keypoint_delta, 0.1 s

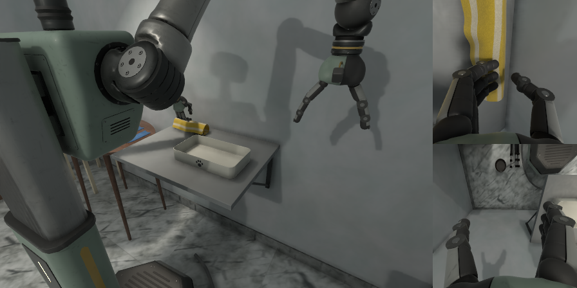R 279 193 502, 0 100 0, -88 0 47, 126, tips 0 -75 145, 23 74 147, 0 74 147, -23 74 147. L -176 436 1225, 33 81 49, 47 -59 66, 22, tips 0 21 145, 23 -19 146, 0 -19 146, -23 -19 146. Base. Camera 1338, -1 46 89, 100 2 0

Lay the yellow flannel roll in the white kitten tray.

R500500500501501500501501500 L513479519489522489462526450t500512500i500488500m500488500r500488500 B500500500
